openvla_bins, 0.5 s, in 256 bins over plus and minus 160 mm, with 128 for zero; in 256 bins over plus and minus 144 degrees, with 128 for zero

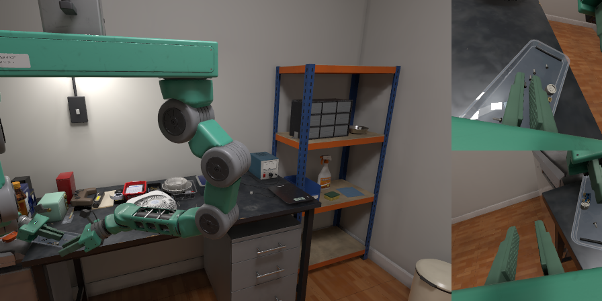R -565 346 888, -88 45 -13, -26 -26 93, 26. L -649 346 1030, 89 40 21, 11 27 -96, 10. Base. Camera 623, 0 -96 -27

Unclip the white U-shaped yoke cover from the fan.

128 128 128 128 128 128 63 128 128 129 128 128 128 12 128 128 128
